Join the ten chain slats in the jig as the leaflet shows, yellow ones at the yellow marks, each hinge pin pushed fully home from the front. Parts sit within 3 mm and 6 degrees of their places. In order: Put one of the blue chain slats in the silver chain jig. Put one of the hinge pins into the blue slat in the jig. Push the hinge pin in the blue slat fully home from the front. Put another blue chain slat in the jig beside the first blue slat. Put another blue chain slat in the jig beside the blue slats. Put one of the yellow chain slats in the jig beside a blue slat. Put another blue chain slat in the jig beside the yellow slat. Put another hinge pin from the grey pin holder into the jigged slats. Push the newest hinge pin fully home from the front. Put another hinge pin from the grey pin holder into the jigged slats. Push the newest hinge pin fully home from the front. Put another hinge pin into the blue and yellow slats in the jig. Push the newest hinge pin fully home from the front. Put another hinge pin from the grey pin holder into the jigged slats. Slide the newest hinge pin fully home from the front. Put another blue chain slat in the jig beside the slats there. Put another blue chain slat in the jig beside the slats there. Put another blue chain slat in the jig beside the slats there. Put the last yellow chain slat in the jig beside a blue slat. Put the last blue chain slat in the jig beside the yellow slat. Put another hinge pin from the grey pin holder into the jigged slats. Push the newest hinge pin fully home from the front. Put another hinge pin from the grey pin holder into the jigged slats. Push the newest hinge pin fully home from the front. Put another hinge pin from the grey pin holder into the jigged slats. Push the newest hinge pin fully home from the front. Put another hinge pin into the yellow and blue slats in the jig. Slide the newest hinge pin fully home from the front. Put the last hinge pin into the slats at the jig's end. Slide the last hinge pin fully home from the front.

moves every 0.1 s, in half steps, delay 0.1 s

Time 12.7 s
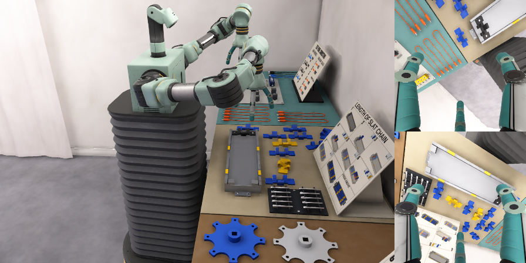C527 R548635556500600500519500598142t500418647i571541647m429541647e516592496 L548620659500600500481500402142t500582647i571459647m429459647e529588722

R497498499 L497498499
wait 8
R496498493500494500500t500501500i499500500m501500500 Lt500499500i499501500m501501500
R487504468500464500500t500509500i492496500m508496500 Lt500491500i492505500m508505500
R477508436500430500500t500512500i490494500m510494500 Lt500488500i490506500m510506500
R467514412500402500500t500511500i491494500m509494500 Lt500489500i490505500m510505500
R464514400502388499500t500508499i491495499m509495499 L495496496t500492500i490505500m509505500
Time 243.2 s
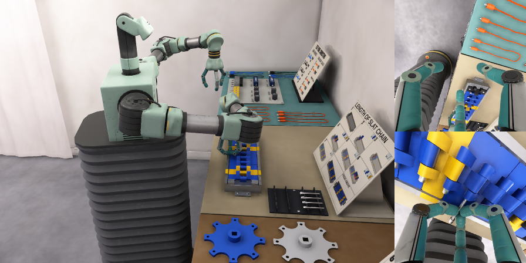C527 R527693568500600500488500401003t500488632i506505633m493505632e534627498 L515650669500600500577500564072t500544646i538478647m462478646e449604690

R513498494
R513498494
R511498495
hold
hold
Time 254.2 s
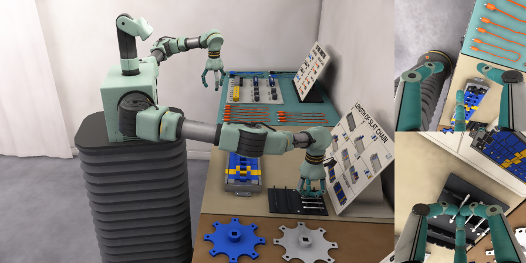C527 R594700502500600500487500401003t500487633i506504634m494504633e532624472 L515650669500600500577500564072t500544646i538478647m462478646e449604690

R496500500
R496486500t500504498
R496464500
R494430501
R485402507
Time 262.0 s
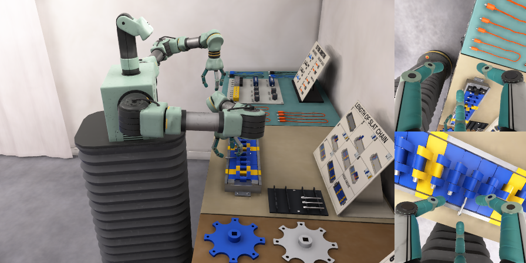C527 R527686561526597505472512405065t500460643i535520643m464520643e535620493 L515650669500600500577500564072t500544646i538478647m462478646e449604690

hold
R497500499t500499501
R499506498
R499512498
R501514497
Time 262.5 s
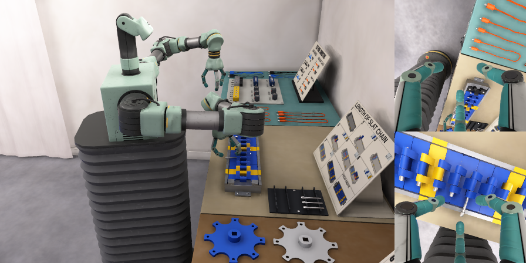C527 R527686562530595506470515406066t500459643i535520643m464520643e535620495 L515650669500600500577500564072t500544646i538478647m462478646e449604690

R507510496e500496500
R514504496e501488497
R520500495e501484494
R524498497
R526498496
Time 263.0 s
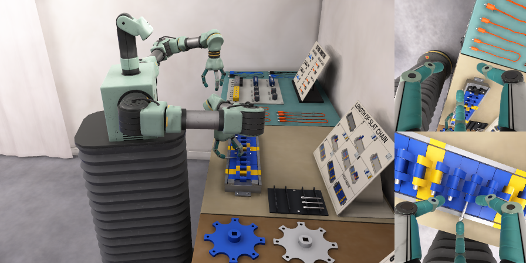C527 R530688562530595505470515406066t500459643i535520643m464520643e535618494 L515650669500600500577500564072t500544646i538478647m462478646e449604690

R526498496
R526496496
R524498497
R524498497
R526500496
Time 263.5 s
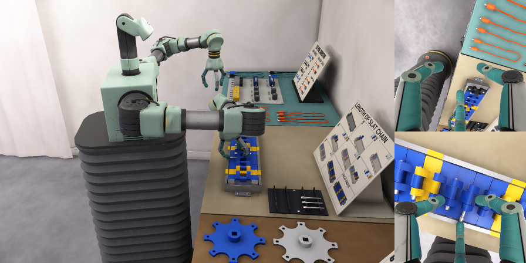C527 R535688562530595505470515406066t500459643i535520643m464520643e535618492 L515650669500600500577500564072t500544646i538478647m462478646e449604690

R525500494
R525500494
hold
hold
hold
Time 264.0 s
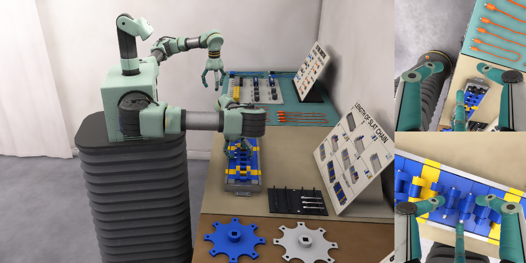C527 R539688561530595505470515406067t500459643i535520643m462521643e535618490 L515650669500600500577500564072t500544646i538478647m462478646e449604690

Rm503500500
R501498497m504500500
hold
R494490499t500505495i493496490m503499500
R481474500t500511491i490494490
R478460499497500514500t500512490i490494491
R485452498492500540500i491495497
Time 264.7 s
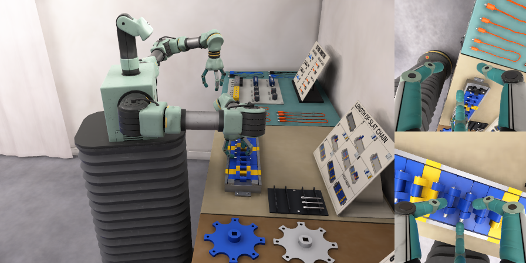C527 R537686561529596505469515406053t500469635i526515634m464520643e535616491 L515650669500600500577500564072t500544646i538478647m462478646e449604690

R512458478487498555500i491495499m501500500
R548472445489494551500i489494500
R582484408495492534500t500502500i491495500
R607494376499490517500t500503500i495497500
R618496360500488507500t500504500i497498499
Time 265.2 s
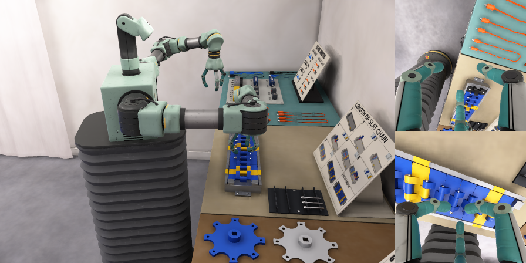C527 R546681550501600500471500404039t500474633i514508633m465520643e535612481 L515650670500600500577500564072t500544646i538478647m462478646e449604690

R624498354499486503500t500504500
R624498354500486500500t500506500i499499500
R625496355500486500500
R625498355500488500500t500500499i497498498m505497499
R626498354499488498500t500499500i499500500m503498496
